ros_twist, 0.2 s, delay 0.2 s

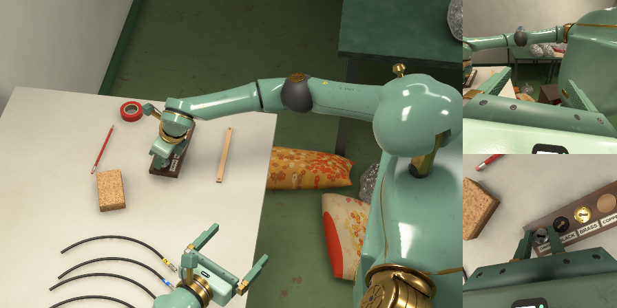R 700 -238 32, 31 -4 -95, -18 -98 -2, 31. L 391 126 286, -34 -94 -7, -94 35 -4, 110. Camera 156 936 1564, 19 -62 -76, -96 -28 -1

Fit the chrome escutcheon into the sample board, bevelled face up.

right_twist: {linear: {x: 0.006, y: 0.001, z: -0.001}, angular: {x: 0.00, y: 0.00, z: 0.00}}
right_gripper: {position: 0.025}
left_twist: {linear: {x: 0.000, y: 0.000, z: 0.000}, angular: {x: 0.00, y: 0.00, z: 0.00}}
left_gripper: {position: 0.110}
